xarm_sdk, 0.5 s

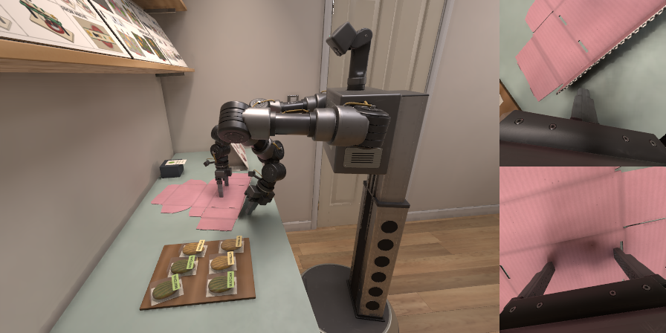R 612 -36 15, 1 0 -100, 5 -100 0, 110. L 447 165 23, 50 0 -86, -67 -63 -39, 0. Base. Camera 277 968 552, 18 -91 -37, -98 -17 -5
right.set_servo_cartesian([612.3, -35.9, 14.8, -180.0, -0.4, 2.7])
right.set_gripper_position(849)
left.set_servo_cartesian([447.3, 164.7, 23.5, -155.8, -18.6, -55.0])
left.set_gripper_position(0)
base.move(0.0, 0.0, 0.0)

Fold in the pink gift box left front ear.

right.set_servo_cartesian([610.7, -36.0, 3.9, -179.8, 0.1, 3.1])
right.set_gripper_position(850)
left.set_servo_cartesian([488.8, 168.5, 36.8, -158.5, -21.9, -55.7])
base.move(-0.1, 0.0, 0.0)
